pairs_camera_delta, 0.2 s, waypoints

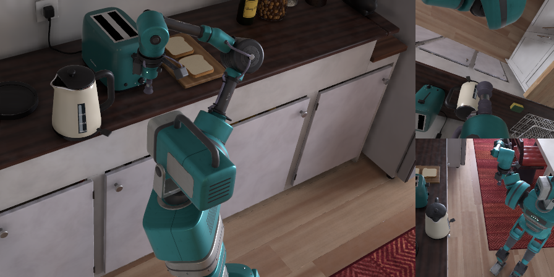R -154 -123 1606, -13 72 68, -31 62 -72, 40. Camera 2303, 12 -73 -67

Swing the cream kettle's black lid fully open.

position x=-38 y=-17 z=+32 rotation rx=+0.2 ry=+5.7 rz=+6.5
